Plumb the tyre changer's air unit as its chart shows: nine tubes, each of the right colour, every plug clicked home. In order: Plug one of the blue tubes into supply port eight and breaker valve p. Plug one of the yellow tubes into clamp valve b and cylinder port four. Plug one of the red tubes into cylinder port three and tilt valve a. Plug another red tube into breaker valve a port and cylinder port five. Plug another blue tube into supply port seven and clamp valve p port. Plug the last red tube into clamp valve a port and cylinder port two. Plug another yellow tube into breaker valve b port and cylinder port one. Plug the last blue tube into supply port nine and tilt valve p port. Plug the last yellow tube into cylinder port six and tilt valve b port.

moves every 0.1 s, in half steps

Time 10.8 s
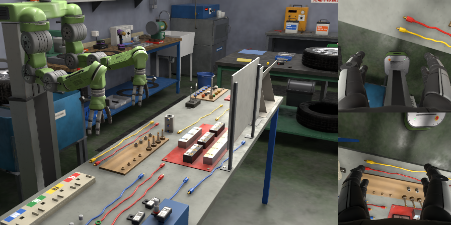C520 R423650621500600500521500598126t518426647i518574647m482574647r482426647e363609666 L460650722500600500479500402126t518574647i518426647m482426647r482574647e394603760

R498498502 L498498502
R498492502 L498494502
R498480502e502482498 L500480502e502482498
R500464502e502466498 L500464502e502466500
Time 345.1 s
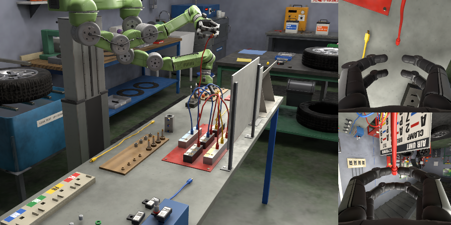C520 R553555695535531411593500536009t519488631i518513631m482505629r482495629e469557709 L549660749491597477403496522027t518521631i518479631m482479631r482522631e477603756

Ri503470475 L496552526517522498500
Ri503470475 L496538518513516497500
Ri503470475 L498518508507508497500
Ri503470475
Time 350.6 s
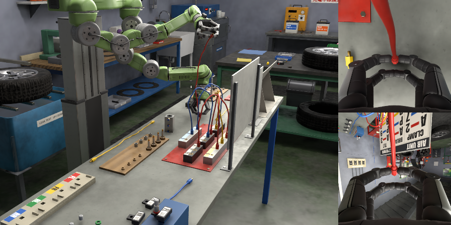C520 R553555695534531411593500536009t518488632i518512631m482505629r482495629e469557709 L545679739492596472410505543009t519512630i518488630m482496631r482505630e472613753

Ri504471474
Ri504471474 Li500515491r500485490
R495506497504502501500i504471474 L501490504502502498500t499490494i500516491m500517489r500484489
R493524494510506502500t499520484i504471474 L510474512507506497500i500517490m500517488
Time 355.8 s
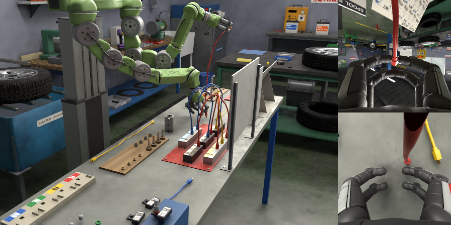C520 R544675738521596518567500426030t518477630i518522631m482524631r482476631e460604693 L585555761589538525473500596008t517512630i518488630m482496631r482505630e491598748

R443468444502498498500t500501500m500499500r500501500 Li498528478
R444452440502496498500m500499500 Li498528478
R451442444502494498500t500501500m500498500r500501500 Li498528478
R465446455502494498500 Li498528478
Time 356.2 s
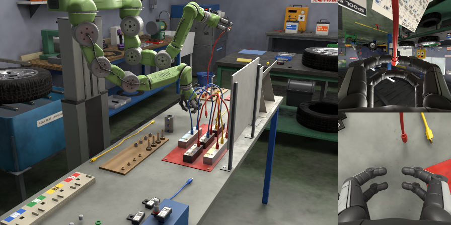C520 R533668727522595520568500427028t518478630i518522631m482523631r482477631e447615683 L585555761589538525473500596008t517512630i518488630m482496631r482505630e491598748

R476460470502494498500m500499500 Li498528478
R487478483 Li498528478
Li498528478
R496498499 Li498528478
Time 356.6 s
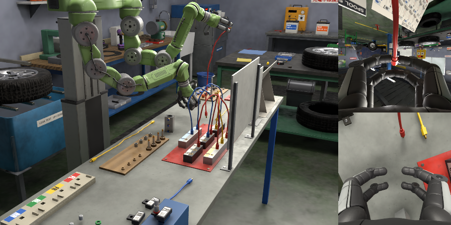C520 R529661722523595522570500429028t518478630i518522631m482522631r482478631e443617681 L585555761589538525473500596008t517512630i518488630m482496631r482505630e491598748

Li498528478
Lt502482487i497528478
Li497528478
R498498500 Lt501482487i497528478
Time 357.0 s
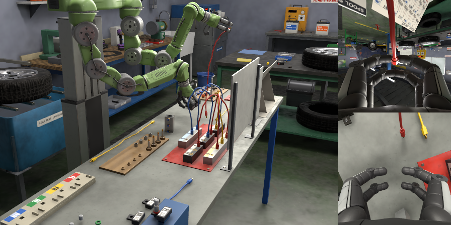C520 R528661722522595522570500429028t518478630i518522631m482522631r482478631e443616681 L585555761589538525473500596008t520512629i518488629m482496631r482505630e491598748

R500498498 L496498499t499482488i497528479
Lt498485491i497524483m500525479r500475480
Lt498488494i497520488m500520485r500480486
Lt499492496i497515493m500515490r500485491
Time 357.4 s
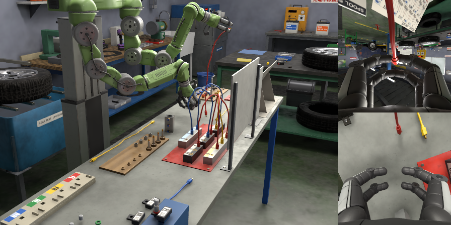C520 R529661722522595522570500429028t518478630i518522631m482522631r482478631e444616681 L585555761589538525473500596008t519512630i518488630m482495631r482505630e491598748

Li497514492
R498498500 Lt500491494i497515491r500485490
Li497515491m500516489
Lt500490493i497516490r500484489
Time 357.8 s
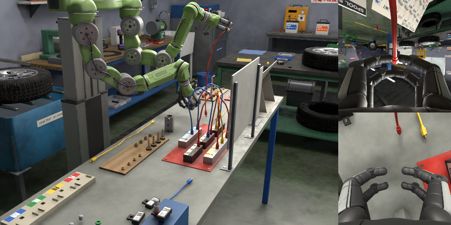C520 R529661722522595522570500429028t518478630i518522631m482522631r482478631e444616681 L585555761589538525473500596009t519513631i518488630m482495631r482505631e491598748

Lt500489493i497516490m500517488
Li497517490r500483489
Lt500489492i497517489m500518487r500482488
Lt500488492i498518489r500482487
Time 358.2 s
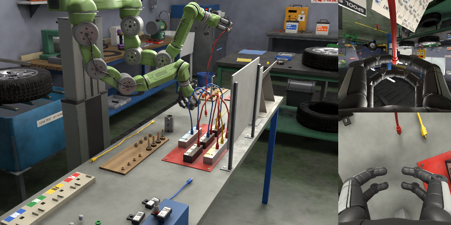C520 R529661722522595522570500429028t518478630i518522631m482522631r482478631e444616681 L585555761589538525473500596009t519513631i518488630m482495631r482505631e491598748

Li498518489m500519486r500481487
Li498519488m500520486r500481486
Lt499487492i498519488m500520485r500480486
R498500500 Lt499487491i498520487m500521484r500480485
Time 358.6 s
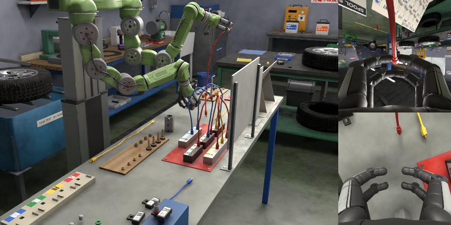C520 R529661722522595522570500429028t518478630i518522631m482522631r482478631e444616681 L585555761589538525473500596009t519513631i518488630m482495631r482505630e491598748

R508506502499494496500 Lt499486491i498521487r500479485
R521514505500488492500 Lt500486490i498521486m500522483r500479484
R537522508501480486500 Li498522485r500478483
R549530511500476482500 Lt500485490i498522485m500523482
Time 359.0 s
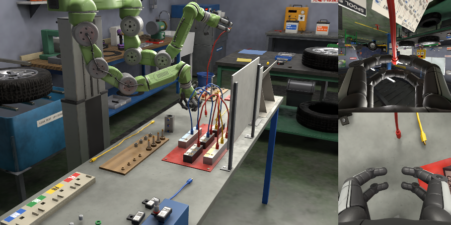C520 R534664723525594524576496435028t518478630i518522631m482522631r482478631e446616681 L585555761589538525473500596008t519512630i518488630m482495631r482505630e491598748

R554534514502474480500 Li498523485
R556536517504472480500 Li498523484m500524481r500477482
R552538522504476482500 Lt500484489i498524483r500476481
R549540529503480484500 Li498524483m500525480
